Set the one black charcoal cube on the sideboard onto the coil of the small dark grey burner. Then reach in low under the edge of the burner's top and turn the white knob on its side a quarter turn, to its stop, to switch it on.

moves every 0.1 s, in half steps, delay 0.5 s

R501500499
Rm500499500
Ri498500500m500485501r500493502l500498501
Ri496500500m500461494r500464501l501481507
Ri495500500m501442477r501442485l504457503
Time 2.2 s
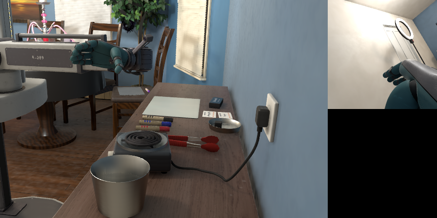C517 R458529453496518402410457496093t515490622i521603619m504605623r487605619l472601598e460537510

Rm502448466r503439464l509440482
Rm502470470r504461461l509451468
Ri499500500r503483472l507474470
Rm501497493l503492483
Rr500499494
R513508504487484502500t500504500i500497501
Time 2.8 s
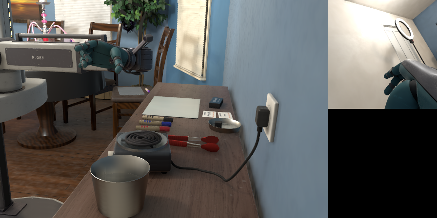C517 R458529453496518402410457496071t515490622i517603619m505548604r488548608l475559602e460537510

R529518511468462502500t500508500i500494502r500500498l501500499
R540526516460446501500t500510500i500491503
R547528517460438501500t500511500i499490503
R558526511466434501500t500511500i499489502
R574526504472430501500t500511500i500489502
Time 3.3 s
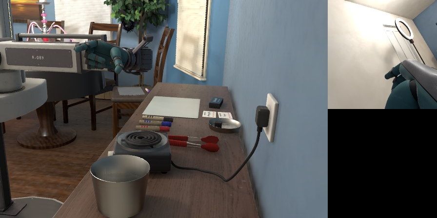C517 R459529453501514401410456493064t515491622i516603619m506536587r491532579l481532571e459539511

R585528501479426502500t500510500i500489501
R588530504486426503500t500507500i500490501
R589530511494426506500t500506500i500490500
R587530516503424511500t500504500i500496500
R583532523512426517500t500505500i500495500
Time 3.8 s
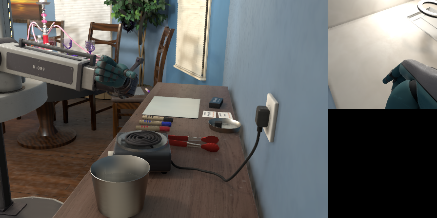C517 R476535457554481418424448461040t515507622i515587622m507536587r491532578l482532571e445558514

R579532531519430521500t500507500i500496500
R573532539526434528500t500501499i500493499
R566534547533440535500t501515496i502479496m500499497r500499496l501499497
R559536559538454544500t500498500i500501500m499500500r500500499l501500500
R554536571537468554500t500500501m500500501l500500501
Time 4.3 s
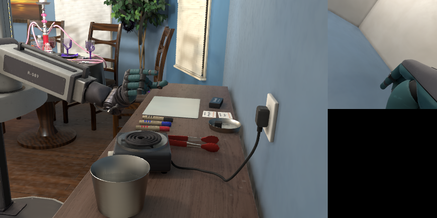C517 R502543462595484472469444424024t515517622i515576623m507536587r491532578l482532571e441564504

R542534584533478561500t500501501i500505501m500500501r500500501l500501501
R531536593531488566500t500501500i500504500m500500501l500501501
R535540597528504566500
R547540589524522559500i499503500
R557544585514540552500
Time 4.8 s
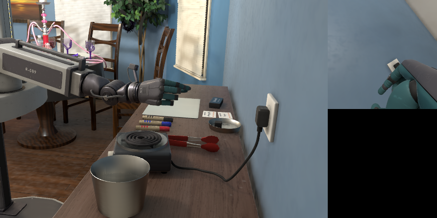C517 R520554479596519521525472408015t515522621i516568623m506536586r491531577l482532570e442554503

R559548586504556545500
R554548588492560534500
R547552587482556522500
R541554570482538513500
R535554547490516510500
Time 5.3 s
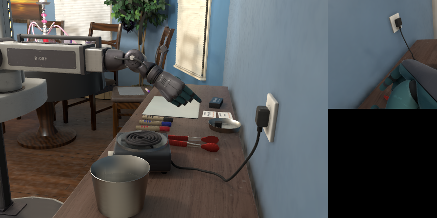C517 R531567504576561521518511402015t515524621i515571623m506536587r491531578l481533570e461538524

R523542525499502507500
R510520510
R503504500
hold
hold
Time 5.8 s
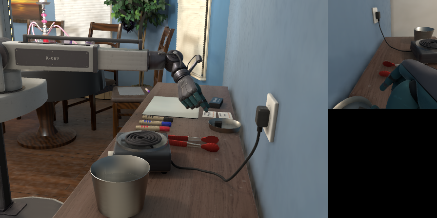C517 R542581523564575484476500403015t515524621i515571623m506536587r491531578l481533570e489546556

hold
hold
R501500496
hold
R501500496
hold
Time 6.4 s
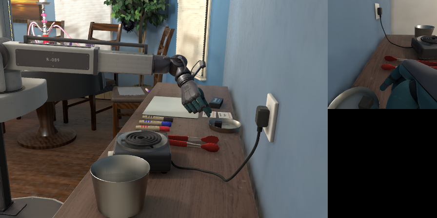C517 R543584524564576485476500403015t515524621i515571623m506536587r491531578l481533570e491548557

hold
R520512497
R538524495500502500500
R539530493
R531530494500502500500
R521526495
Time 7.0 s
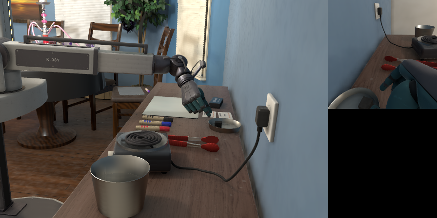C517 R544584523564576485476500403015t515524621i515571623m506536587r491531578l481533570e491548556

R513520495t500501500i500502500
R506512494t500502500i500499500
hold
hold
Rt500502500i500499500
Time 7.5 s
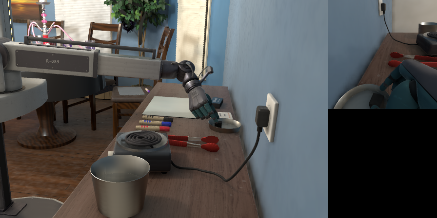C517 R552590522563576483475500403015t515524621i515571623m506536587r491531578l481533570e500554556

Rt500504500i500498500
hold
Rt500503500i500498500
Rt500503500i500498500
hold
Rt500503500i500498500
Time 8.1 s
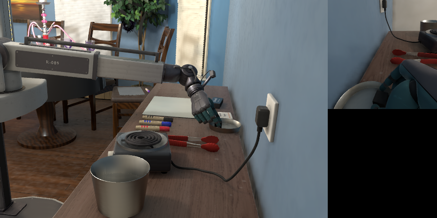C517 R553592522563576483475500403012t515526621i515570623m506536587r491531578l481533570e501556555

Rt500501500i500499500l501500500
Rt500507498i501493499m500499497r500499497l501499498
Rt501512496i502487498m500498496r500499496l502499496
Rt501513495i502486497m500498496r500499496
Rt501514495i501486497m500498496r500499496l502500496
Rt501515496i501485497m501498496r500499496l502499496
Rm501498496r500499496l501499496
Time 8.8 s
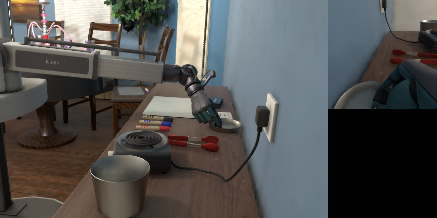C517 R553592522563576484475500403006t516531622i515568623m506536587r491531578l482532570e501556555

Ri502485497m500499496r500499496l501499496
Rt502515495i502486497m500499496r500499496l501499496
Rm500499496r500499496l501500497
Rm500499496r500499496l500500498
hold
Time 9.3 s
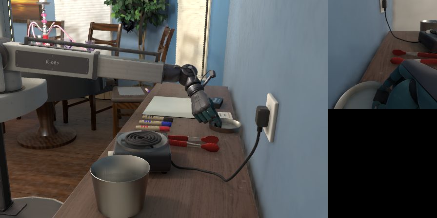C517 R553592522563576483475500403003t515531622i515566623m507533580r492529572l483531563e501556555

R500502500m500500497r500500496l500501499
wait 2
R501500499m500500497r500501498
R501494499e503492500
R501482499e501482499
R500470497e500470500
R500458497e500458500
R501448499e500448500
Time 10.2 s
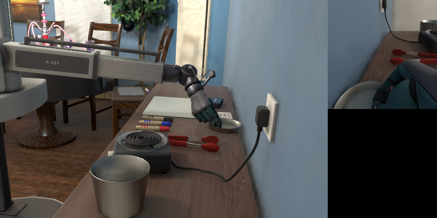C517 R553592522563576483475500403003t516532622i515566623m507532573r492528565l483531557e501556555

R501448499e500450500
R499456499e500456500
R499464499e500462500
R501462499e501462501
R501462499e501462499
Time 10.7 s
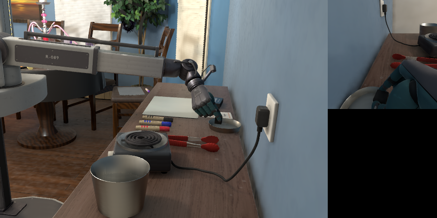C517 R553584522563576484475500403003t516532622i515566623m507532570r492529565l483531557e501546555

R500462497e500462500
R500462497e500460500
R501460499e501458501
R501458499e501458501
R500460497e500460500
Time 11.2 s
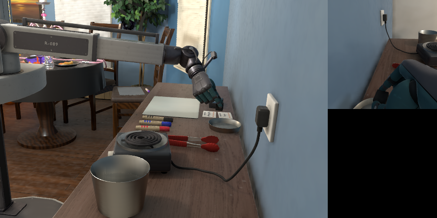C517 R553572522563576484475500403003t516532622i515566623m507532570r492529565l483531557e501535555

R500462497e500460500
R501462499e500462500
R500470500e501468501
R499484499e500482500
R500494497
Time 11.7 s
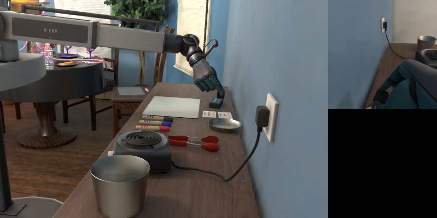C517 R553561522563576484475500403003t516532622i515566623m507532570r492529565l483531557e501524555

hold
hold
hold
R477502472500502500500t500515494m500501499r499500498
R452506446500504500500
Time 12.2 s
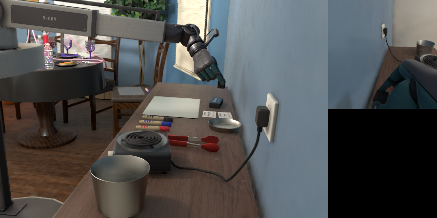C517 R553554522563576484475500403003t516532622i515566623m507532570r492529565l483531557e501517555

R436508428501504501500
R432510421501506501500
R430510420500506500500
R427510420499506501500
R427512420499506501500
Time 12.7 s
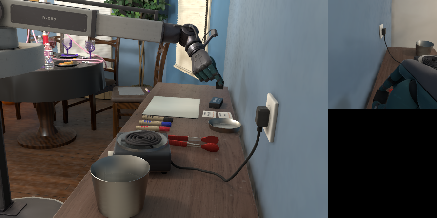C517 R548554516563576483474500404003t515532622i515567623m507533570r492529565l483531557e496518551

R430512420500506500500
R430512420500506500500
R429514421500506500500t502514495r500500498l501500500
R429516421500506500500
R432518421499506501500
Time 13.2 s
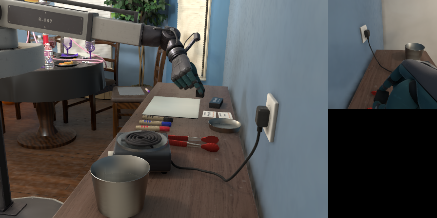C517 R528558495562576480469500405003t514532621i515567623m507533570r492529565l483531557e478520533

R432520421499508501500
R430522422
R435526427500506500500
R442528433
R452532446
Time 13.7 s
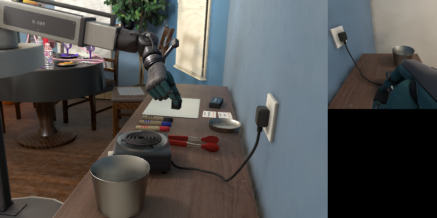C517 R508562473561576477465500406003t514532621i515567623m507533570r492529564l483531556e461523517

R462532458
R477530475t503514495
R490524488
R498514496
hold
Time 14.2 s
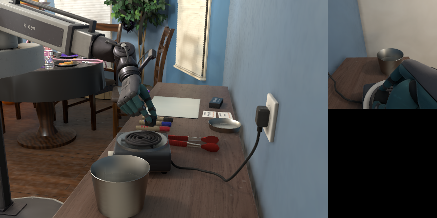C517 R491569454561575475461500408003t514532621i515567623m507533570r492529564l483531556e446529502

hold
Rt501511496i501489498r500500499
Rt500504499i500496500
Rt500499500i500501500r499500500l499500500
R501502499r499500500l499500500
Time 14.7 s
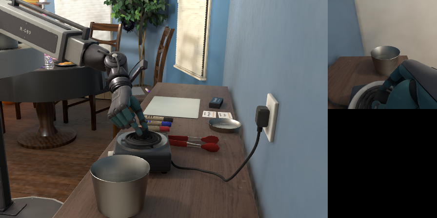C517 R487574450560576474461500408003t516532622i515567623m507533570r492529564l483531556e444533500

Rt500499500i500501500r500500499l501500500
Ri500501500r501500500l501500500
Rt500497500i500503500
Rt500496500i500505500
Ri500503500
Rt500496500m500500506r499500504l500500502
Ri500499500m500501505r499501509l500500507
Rm500502509l500501511
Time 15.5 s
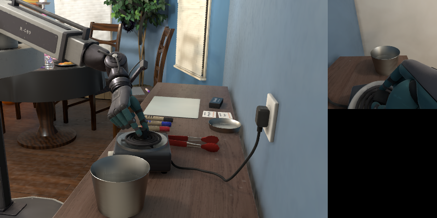C517 R487575450560576474461500408007t515529622i515569623m507533570r493528564l483531556e444533499

R499496499i500501500m500501505r499502508l499501509
R489480500503506500500t500497500i500502500m499500508r500502505
R479466499504512501500m499501506r500501503
R472464495500516506500m500501505r500501502l500501504
R471472489495516509500i500501500m500501503
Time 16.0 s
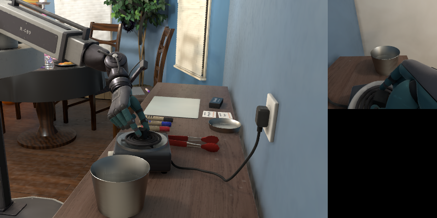C517 R487575450560576474461500408014t515524622i515572623m507533576r492529572l483531562e444533499

R477482489486512517500m500501503
R481490491479508525500m500501502
R484494490477504527500m500502502
R486498489477502527500m500501501
R484502488477500527500
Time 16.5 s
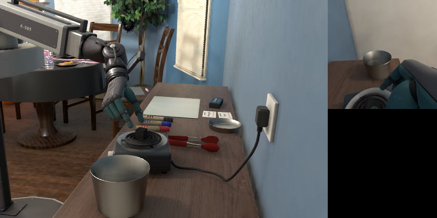C517 R481567449555577468451499413018t515521622i515573623m507535584r491531578l482532569e442526500

R483504489478498529500
R484506490478496529500
R484508490479494527500
R486510492478492526500
R486512492478490526500
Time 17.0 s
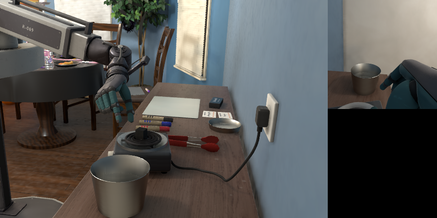C517 R475566446533580450452469418019t515521622i515574623m506536587r491531578l482532570e446531503

R486514495478488526500
R484518496478486523500
R476532499482478516500
R469548504486470509500
R472552515487468505500
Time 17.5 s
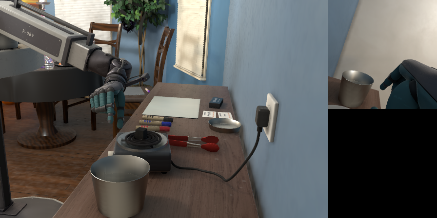C517 R470567443517574435470442425019t515521622i515574623m506536587r491531578l482532570e444540505

R482552524490470502500
R491548530493476502500
R496540530496484502500
R500524517
R502508504500498500500
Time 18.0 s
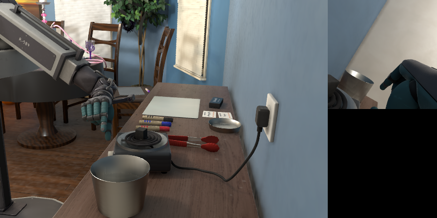C517 R463577444523565427495426433019t515521622i515574623m506536587r491531578l482532570e430554507

hold
hold
hold
hold
hold
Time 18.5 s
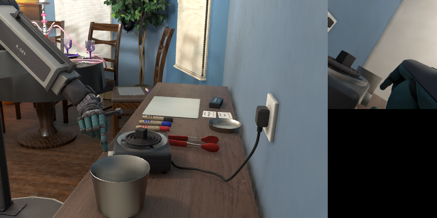C517 R462585450532562428504423436019t515521622i515574623m506536587r491531578l482532570e423562510

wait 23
R511510488
R519518480
R519520477
R516518477t500502500i500498500
R512514481
R510510487
R504506493
